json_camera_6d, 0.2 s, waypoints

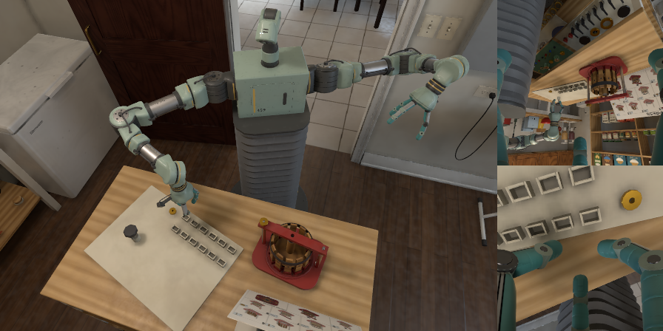R -248 162 1309, 4 58 81, -17 -80 58, 43, tips 0 -30 146, 26 14 146, -25 15 146. L 569 -159 1213, -48 70 53, 77 63 -13, 142, tips 0 82 147, 71 -41 147, -71 -41 147. Base. Camera 1279, -4 -58 -81
{"right": {"position": [-0.248, 0.162, 1.309], "rotation": [-0.984, 0.166, -0.067, -0.174, -0.797, 0.578], "gripper": 0.043, "thumb": [0.000, -0.030, 0.146], "index": [0.026, 0.014, 0.146], "middle": [-0.025, 0.015, 0.146]}, "left": {"position": [0.569, -0.159, 1.213], "rotation": [0.422, -0.341, 0.840, 0.766, 0.629, -0.130], "gripper": 0.142, "thumb": [0.000, 0.082, 0.147], "index": [0.071, -0.041, 0.147], "middle": [-0.071, -0.041, 0.147]}, "base": [0.000, 0.000, 0.000]}

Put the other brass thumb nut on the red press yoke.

{"right": {"position": [-0.316, 0.175, 1.372], "rotation": [-0.919, 0.341, -0.195, -0.391, -0.740, 0.548], "gripper": 0.043, "thumb": [0.000, -0.029, 0.146], "index": [0.026, 0.015, 0.146], "middle": [-0.025, 0.015, 0.146]}, "left": {"position": [0.569, -0.158, 1.213], "rotation": [0.423, -0.342, 0.839, 0.767, 0.629, -0.130], "gripper": 0.142, "thumb": [0.000, 0.082, 0.147], "index": [0.071, -0.041, 0.147], "middle": [-0.071, -0.041, 0.147]}, "base": [0.000, 0.000, 0.000]}
